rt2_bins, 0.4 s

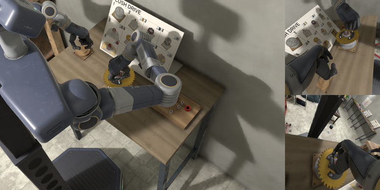R 382 -10 118, 0 0 -100, -91 41 0, 2, tips 18 34 106, 18 58 108, 6 45 63, -10 42 56, -22 42 51. L 362 226 151, -16 -21 -96, -79 62 -1, 6, tips 18 -31 106, 18 -62 108, 6 -43 74, -10 -40 66, -21 -39 60. Base. Camera -115 -685 1226, 39 40 -83, 72 -69 0

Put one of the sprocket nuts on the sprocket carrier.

0 128 128 126 127 128 129 255 128 128 128 128 128 128 128 128 128 128 128 128 128 128 128 128 128 128 128 128 128 238 128 128 128 128 128 128 128 128 128 128 128 128 128 128 128 128 128 128
